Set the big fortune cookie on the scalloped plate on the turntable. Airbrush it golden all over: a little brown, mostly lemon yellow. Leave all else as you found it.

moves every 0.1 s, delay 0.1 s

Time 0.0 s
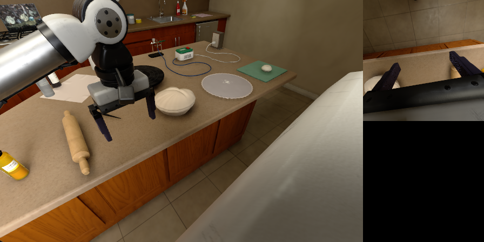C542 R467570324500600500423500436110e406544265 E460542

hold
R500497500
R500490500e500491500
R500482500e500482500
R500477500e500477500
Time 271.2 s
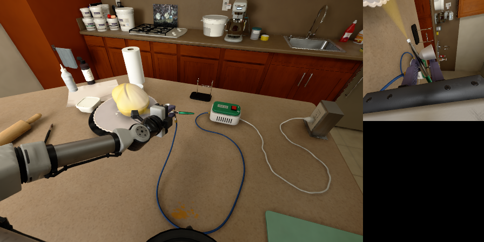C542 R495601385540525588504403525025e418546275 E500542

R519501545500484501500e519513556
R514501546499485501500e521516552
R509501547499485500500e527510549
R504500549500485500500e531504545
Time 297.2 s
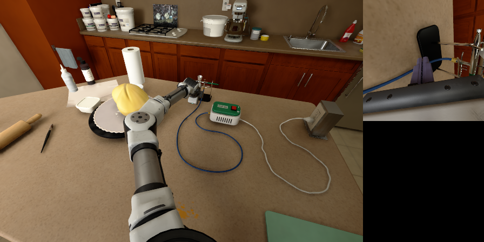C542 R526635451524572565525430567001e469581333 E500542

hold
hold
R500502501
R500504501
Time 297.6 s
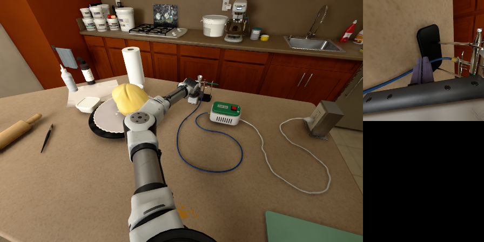C542 R526635451525572565525430567001e469581333 E500542

R500505502
R500505502
R501505501
R501505501
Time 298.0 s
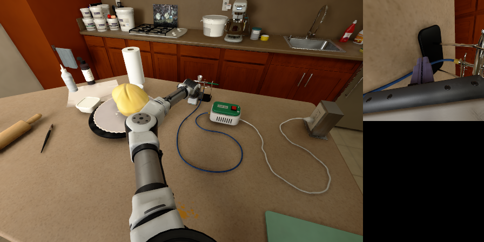C542 R526637452524572565525430567001e470582333 E500542

R501506501
R501506502
R500505502
R500505501500499500500
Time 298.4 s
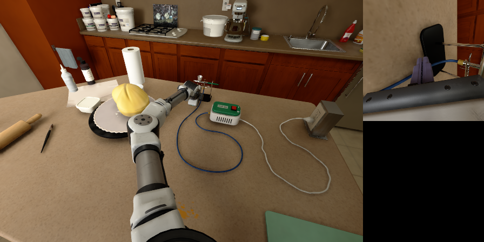C542 R526640452525572565525430567001e471584333 E500542

R500505501
R500505501
R500500500
hold
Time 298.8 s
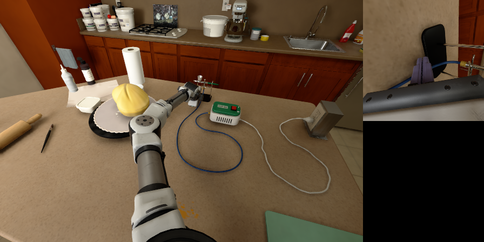C542 R526641453524572565525430567000e471585334 E500542

hold
hold
hold
hold
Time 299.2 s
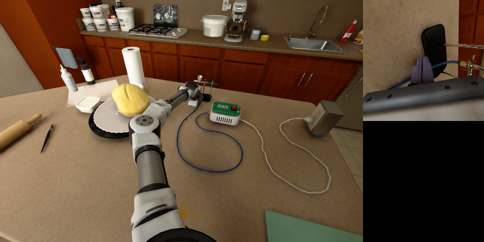C542 R526641452524572565525430567001e471585333 E500542

R501500504
R502499507500501500500
R503499509
R503500510
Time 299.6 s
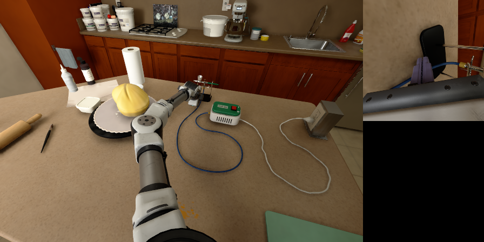C542 R527640454525572565525431567001e475586334 E500542

R504500511
R505500512
R505500512
R504500511
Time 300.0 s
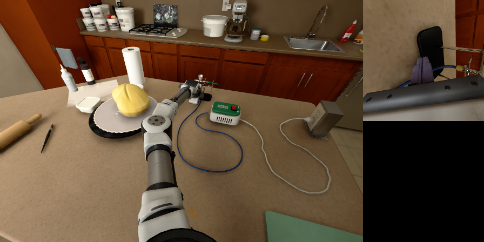C542 R528640459524572565526431567000e484587336 E500542

R504500511
R504501510
R503501506
R501501502500500500500
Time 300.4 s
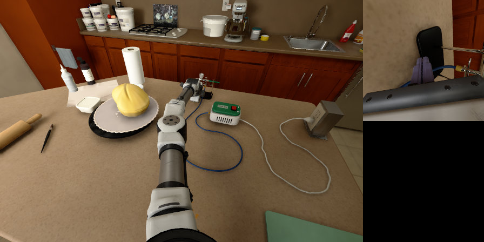C542 R530640463524572565526431567001e493588337 E500542

hold
R500501501
hold
hold
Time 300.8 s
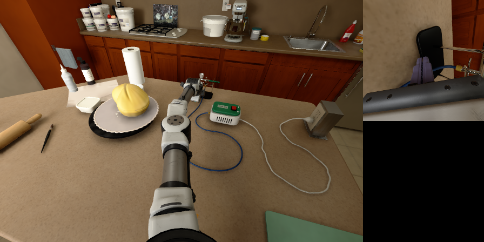C542 R530640463524572565526431567001e495588337 E500542

hold
hold
R497496493
R494491483500499500500
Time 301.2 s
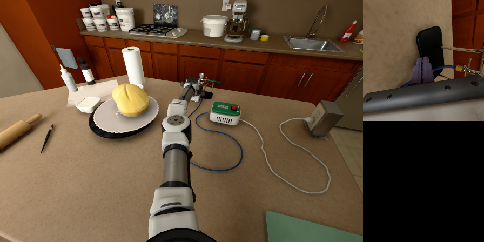C542 R530640463524572565526431568001e495588337 E500542

R491483474499498500500e443479492
R493475470497498501500e454473491
R493469468494498502500e464470489
R496464467493498502500e473469491
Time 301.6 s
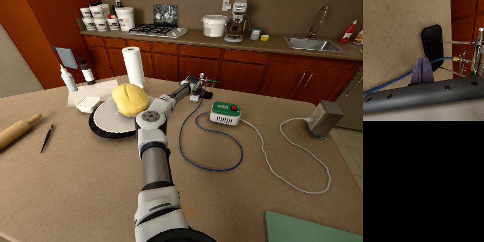C542 R527631452522574564524432570001e471577333 E500542

R500460468494498501500e478468490
R507461470496498501500e485470491
R514462472e491473493
R520463473e495472493
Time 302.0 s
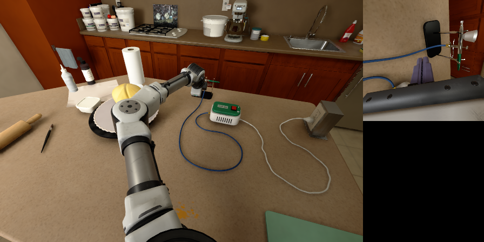C542 R528615439519578560523437575001e463565330 E500542

R526471472
R532481472
R537494472
R540501471501500500500
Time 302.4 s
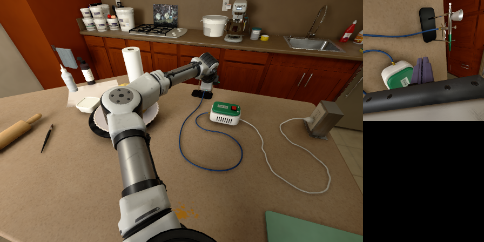C542 R540604428519578560523437575001e464557328 E500542

R541504471e513491503
R541503471501500500500e515490503
R542503471e518492504
R539504473501500500500e519495505
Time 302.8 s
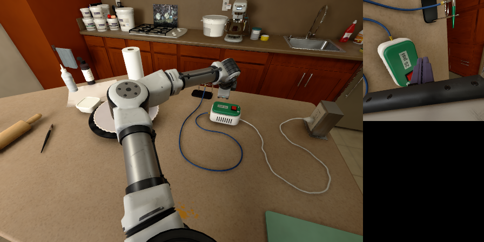C542 R557606415519577561523436573001e470554330 E500542

R524502483
R509500494
R500500500
hold
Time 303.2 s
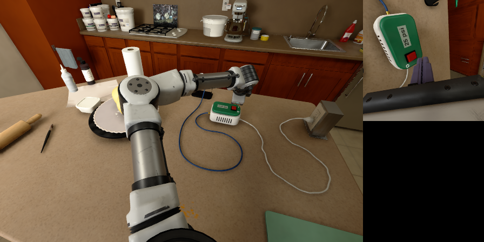C542 R566606409519576562523435573001e473553330 E500542

R500502500
R499509499
R499517499
R499520500499501500500
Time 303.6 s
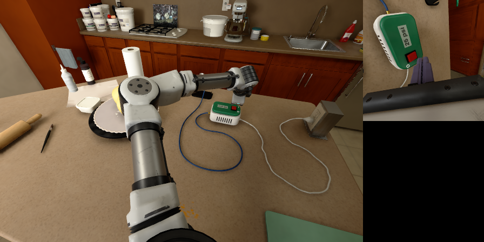C542 R565609408519576562523435573001e473555331 E500542

R500519500
R500512500
hold
hold
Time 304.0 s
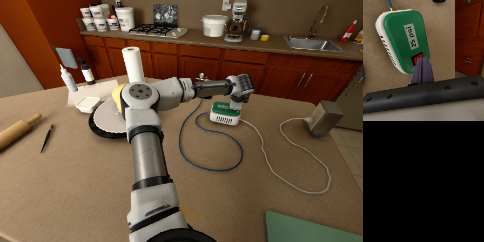C542 R565615408520577561523436573001e473558331 E500542

hold
R499501500
R499504500
R500506500
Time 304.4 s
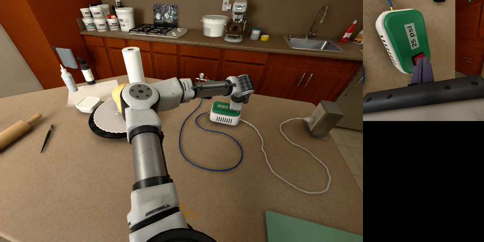C542 R565616408520577561523436573001e473558332 E500542

R500506500e501499500
R500505501
R500505500
R500506500
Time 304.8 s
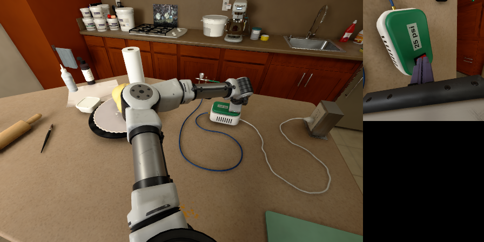C542 R565618408520577561524436573001e473558332 E500542

R500506500
R500507501
R501507501
R500500501
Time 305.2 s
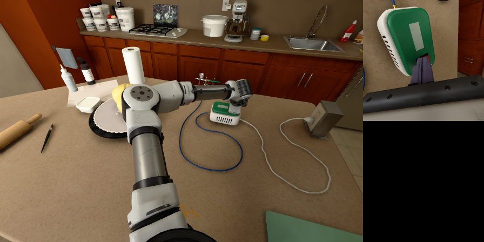C542 R565620408520577561523436573000e473560332 E500542

hold
hold
hold
hold
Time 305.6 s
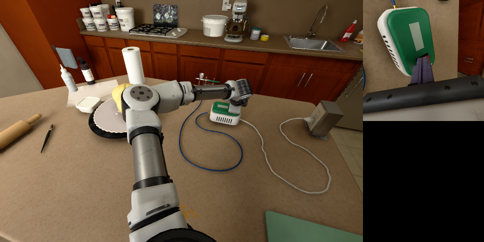C542 R565619408520577561524436573001e473559332 E500542

hold
R501488501
R501477501
R500480500
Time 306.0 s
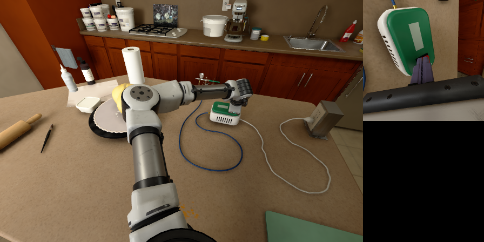C542 R565616408520577561523436573001e473557331 E500542

hold
hold
hold
R500479498e500486496
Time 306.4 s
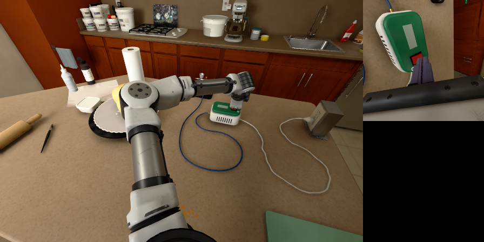C542 R565613408520577561523436573001e473557331 E500542

R499458494500500500540e497477492
R496453483500500500540e490483491
R492461472500500500540e481491490
R489466465500500500540e478496490
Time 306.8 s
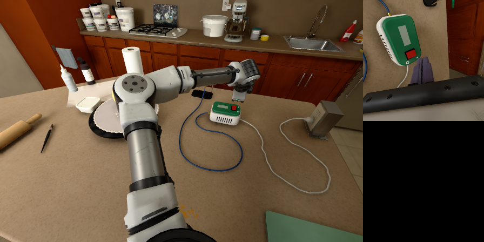C542 R564597403520577561523436573001e468550328 E500542

R488466461500500500540e478497490
R488467460500500501540e481501492
R488468460500500501540e482501492
R488469460499500500540e484494489
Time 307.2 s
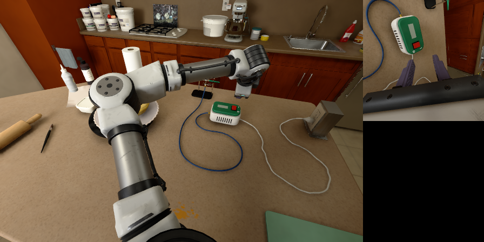C542 R559584389520576561523435573040e462549325 E500542

R488470462499500500540e485486486
R492481476500500501540
R498494491500500501540
R500501500499500500530
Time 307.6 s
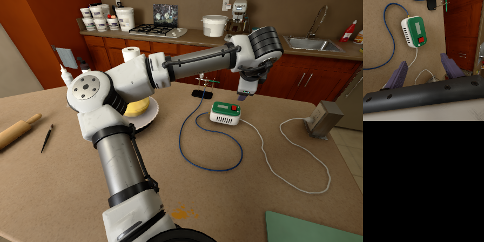C542 R555572375520576562523435573080e456545320 E500542

hold
hold
hold
hold
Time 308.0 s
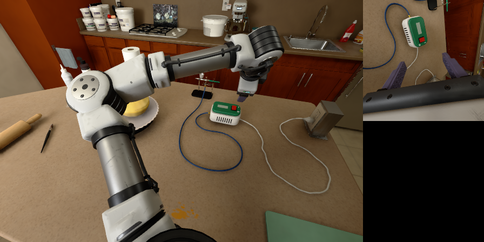C542 R555572375520577561523436573080e456545320 E500542

hold
hold
hold
hold
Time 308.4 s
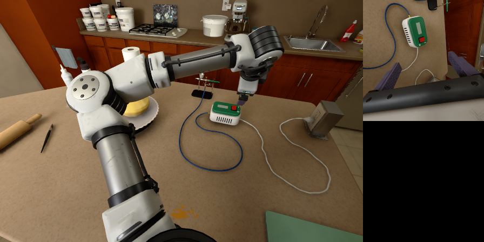C542 R555572375520577561523436573110e456545320 E500542

hold
hold
hold
hold
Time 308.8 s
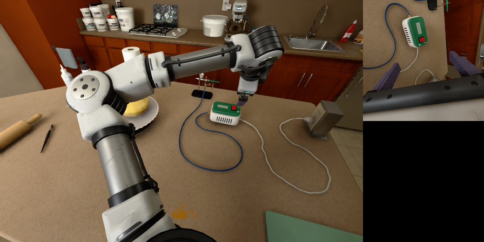C542 R555572375520577561523436573110e456545320 E500542

hold
hold
hold
hold
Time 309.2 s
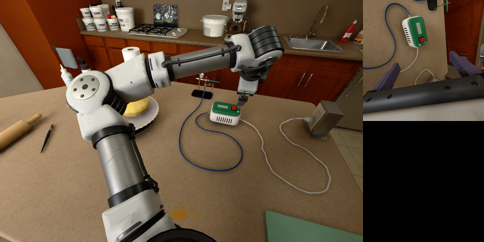C542 R555572375520577561523436573110e456545320 E500542

hold
hold
hold
hold
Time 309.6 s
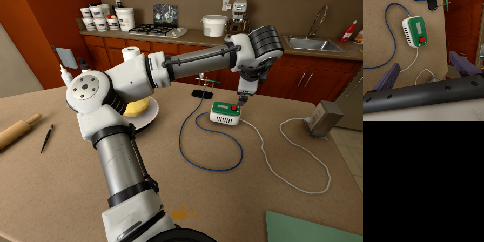C542 R555572375520577561523436573110e456545320 E500542

hold
hold
hold
hold
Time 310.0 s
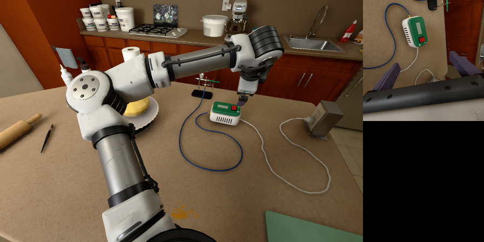C542 R555572375520577561523436573110e456545320 E500542

done
